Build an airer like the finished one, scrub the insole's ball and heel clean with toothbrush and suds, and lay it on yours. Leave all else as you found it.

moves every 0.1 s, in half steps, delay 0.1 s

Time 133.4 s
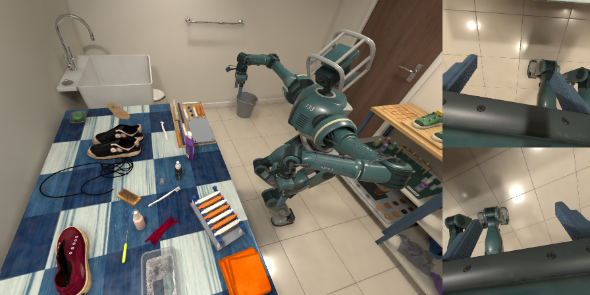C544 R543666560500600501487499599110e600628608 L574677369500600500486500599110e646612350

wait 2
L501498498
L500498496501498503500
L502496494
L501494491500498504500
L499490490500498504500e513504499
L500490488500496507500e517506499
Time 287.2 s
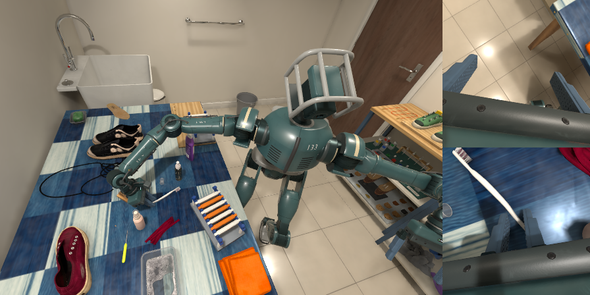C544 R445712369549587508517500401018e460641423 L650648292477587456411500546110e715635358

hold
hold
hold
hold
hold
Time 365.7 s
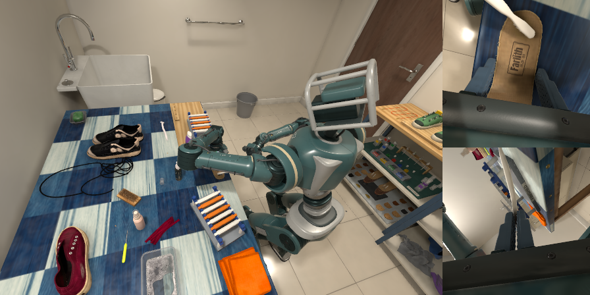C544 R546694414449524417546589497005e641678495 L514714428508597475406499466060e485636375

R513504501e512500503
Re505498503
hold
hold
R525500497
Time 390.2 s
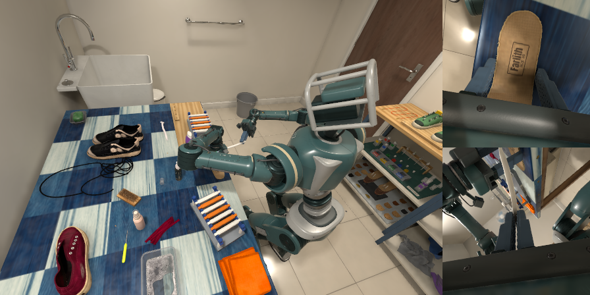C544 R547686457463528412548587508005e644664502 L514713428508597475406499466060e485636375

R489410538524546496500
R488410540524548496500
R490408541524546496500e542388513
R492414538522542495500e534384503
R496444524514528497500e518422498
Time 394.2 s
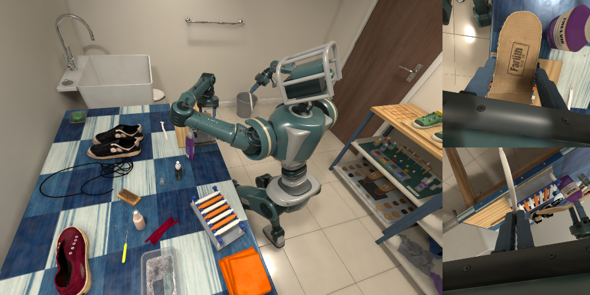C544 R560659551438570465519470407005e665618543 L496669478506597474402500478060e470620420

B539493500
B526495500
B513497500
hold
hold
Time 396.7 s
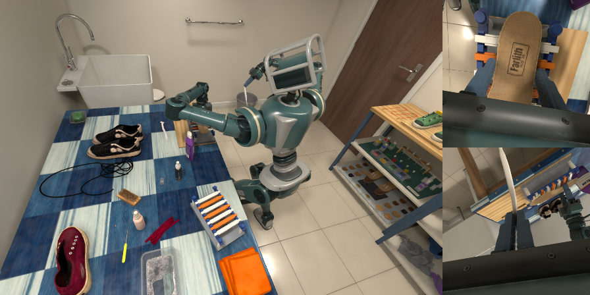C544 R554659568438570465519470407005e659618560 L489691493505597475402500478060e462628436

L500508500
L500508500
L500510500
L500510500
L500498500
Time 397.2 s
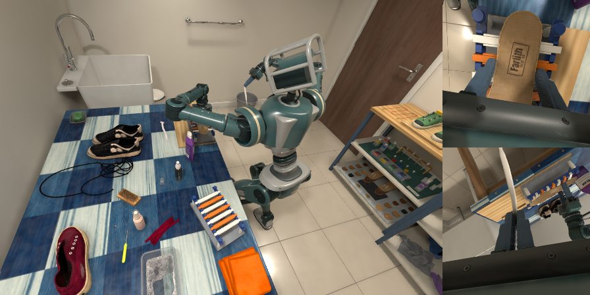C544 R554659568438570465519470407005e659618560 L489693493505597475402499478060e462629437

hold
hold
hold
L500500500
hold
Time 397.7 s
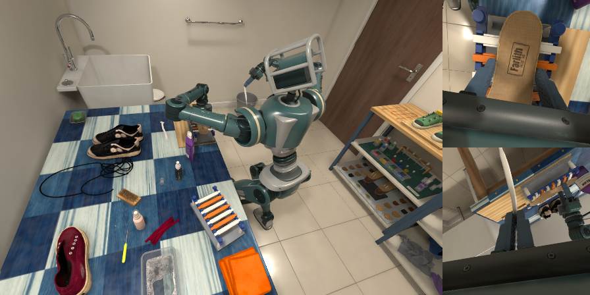C544 R554659568438570465519470407005e659618560 L489693493505597475402500479060e462629437

hold
hold
L500498500500500500517
hold
hold
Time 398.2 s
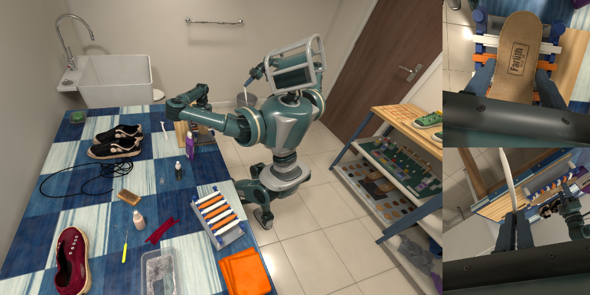C544 R554659568438570465519470407005e659618560 L489693493505597474402500478065e462629437

hold
hold
hold
R518500512487516491500 L500476500
R536498526473530483500 L500452500
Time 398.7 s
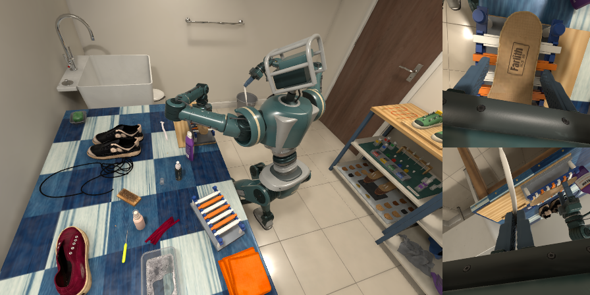C544 R554659568438570465519470407005e659618560 L489693493505597475402500478077e462629437

R546498532466538478500 L502438501
R547500530467538477500 L500436504
R545500529467536477500 L497430508
R544498531467536477500 L498424511e507468507
R544498531467538477500 L497422512e510464511
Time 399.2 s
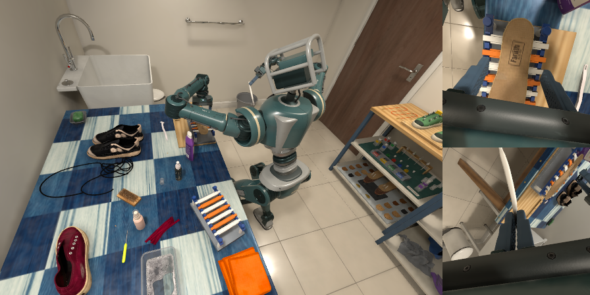C544 R564659575440572465483446418005e664617558 L489678494505597475402500478077e463624436

R545498529467538477500 L499422513e511462512
R547500530468538479500 L499422513
R546500532469536478500 L497428512
R544500531467536477500 L498454506
R543498530467538477500e506504499
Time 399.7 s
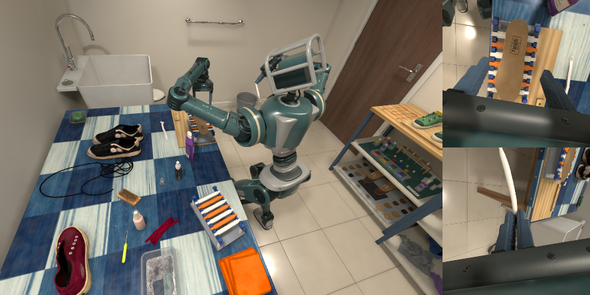C544 R576658583442573464447433448005e667617556 L488658497505597475402500478077e465615439

R545498529467538477500e509516501 L500498500
R545498529466538478500
R545500529466538478500
R545498529467536477500
R544498531467536477500e496504502
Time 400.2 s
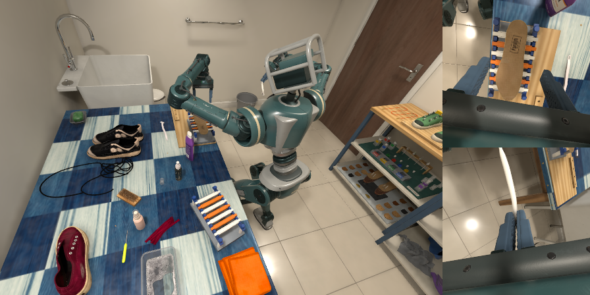C544 R588658591444573461423437491005e669618556 L488655497505597475402500478077e466614440

R541498529471534479500e498510503
R527500517481522485500
hold
hold
hold
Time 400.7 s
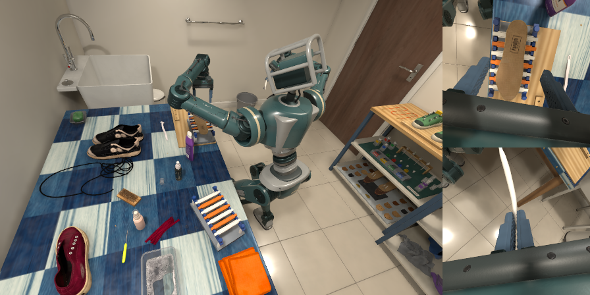C544 R596657596446574459416450521005e668620556 L488655497505597475402500478077e466614440

hold
B500500502
B500500507
B500500513
R500500500 B500501518
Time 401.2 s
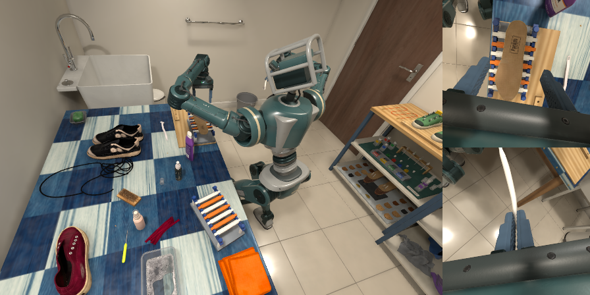C544 R595657596446574459416450520005e667619557 L488655497506597475403500478077e466614439

B500501523
R500500500500502500500 B500501528
B500501533
B500501537
B500501542
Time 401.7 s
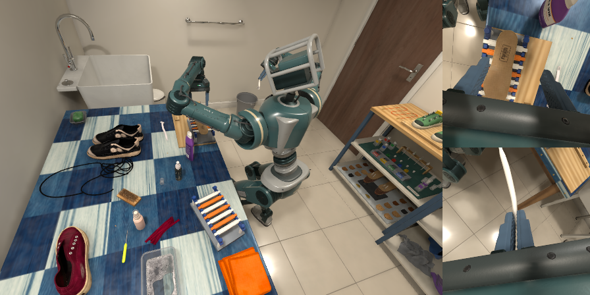C544 R581657596450574455414450514005e657620562 L484655487508597475405500469077e467614427

B499501547
B499502552
B500502556
B500502560
B500502564
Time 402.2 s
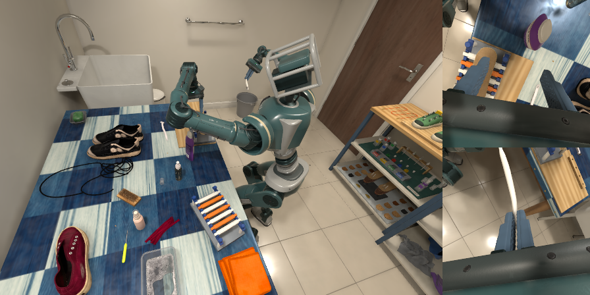C544 R555657591459574447413450498005e636620571 L478655466512597477412500453077e472614405

B499502567
B500502571
B500502574
B500502577
B499502579
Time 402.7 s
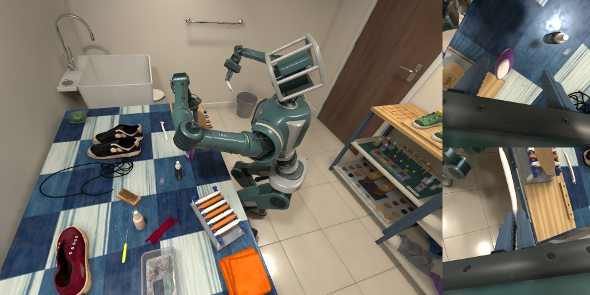C544 R520657576473574438416450477005e603620577 L476655437517597481426500433077e485614376

B499503582
B499503584
B500503586
B500502588
B500502589
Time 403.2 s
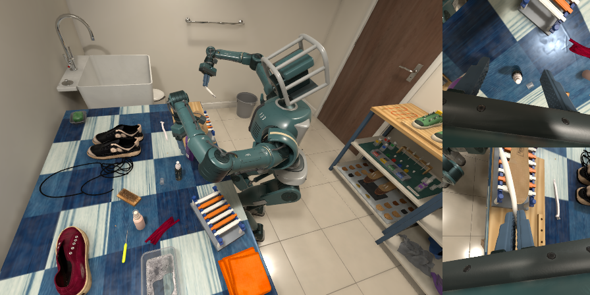C544 R485657548493574433427450453005e564620573 L483656402522597487449500414077e510614346

B499503589
B499503590
B499503591
B500502591
B500503590
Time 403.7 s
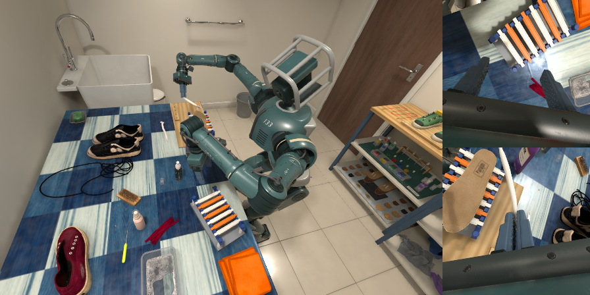C544 R457657507515574434446450432005e524620556 L503655368525597495480500402077e546614323

B499503589
B499503588
B499502588
B500502586
B500502584
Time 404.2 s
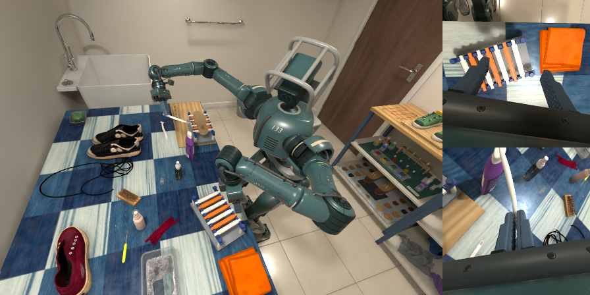C544 R445657459535574442470450419005e492619527 L532655342526597503512500401077e587614314

B500503582
B499503580
B499502577
B499502574
B500502571
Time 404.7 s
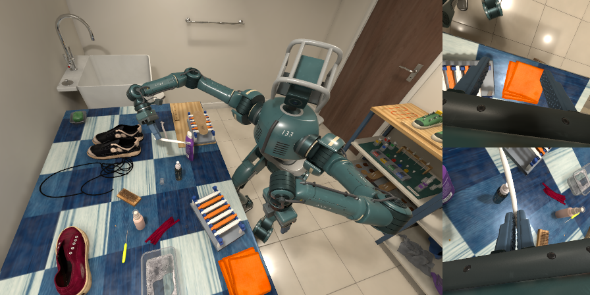C544 R447657414550574455495450413005e472620493 L565656328524597510540500408077e626614317

B500502567
B500502564
B500502560
B500502556
B500501551
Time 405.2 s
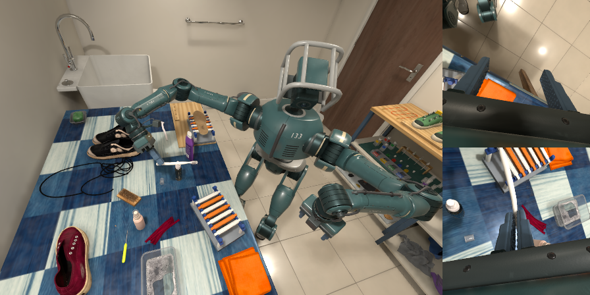C544 R458657379560574468516450415005e464620462 L594655324521597516561500421077e655614328

B499501547
R500500500498500499500 B499501542
R500500500 B500501538
B500501533
B500501528
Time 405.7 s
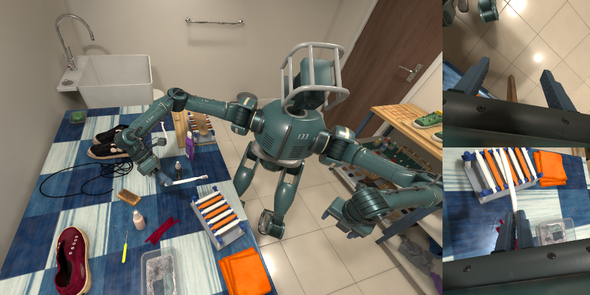C544 R471657358564573478530450419005e463620440 L614655325518597519573500432077e674614339

B500501523
B500501518
B500500512
B500500507
hold
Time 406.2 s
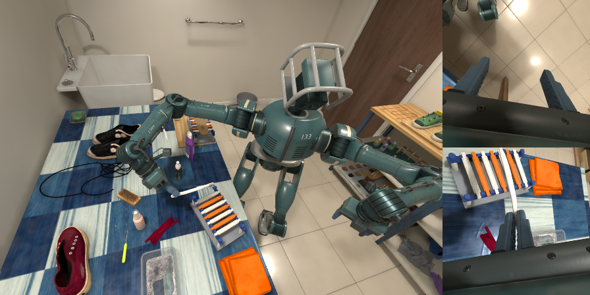C544 R478657348566573483536450421005e463620430 L623656327516597520578500438077e682614346

hold
hold
R474528519508500505500
R450556537517502511500
R437572550523502512500e492526505
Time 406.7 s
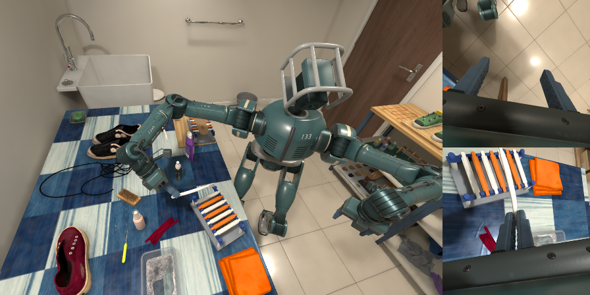C544 R477659349565574485537452421005e463620429 L623655327516597520579500438077e682614346

R438570553523500512500
R438568555523500512500
R440566559525500513500
R440564564526498512500
R439560565527498510500
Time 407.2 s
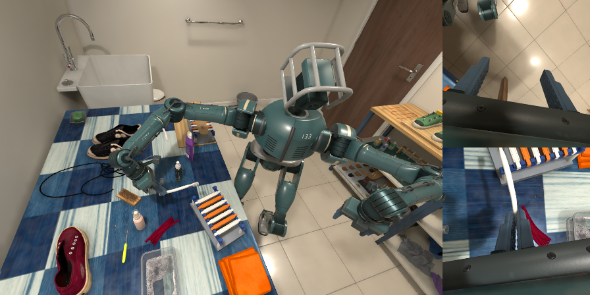C544 R461677362556583500540473413005e462626430 L623655327516597520579500438077e682614346

R439554568528498511500
R442550567528498511500
R456560553521498509500
R475566531513500506500
R489546514
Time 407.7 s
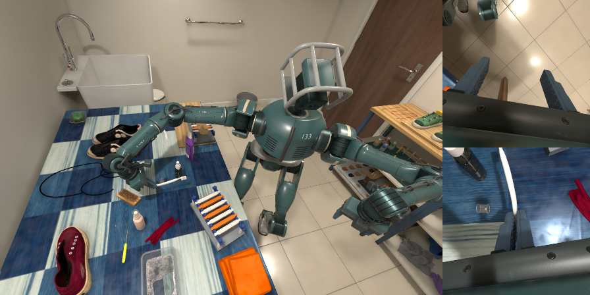C544 R446692379549585520543497410005e462630428 L623655327516597520579500438077e682614346

hold
R500500500
hold
R502504497500498500500
R501524484501496498500
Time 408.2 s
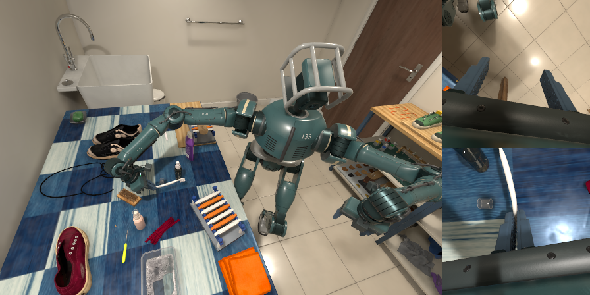C544 R445698380548585522543500410005e462633427 L623655327516597520579500438077e682614346

R501546472501494498500
R500560478
R501558491
R500536500
hold
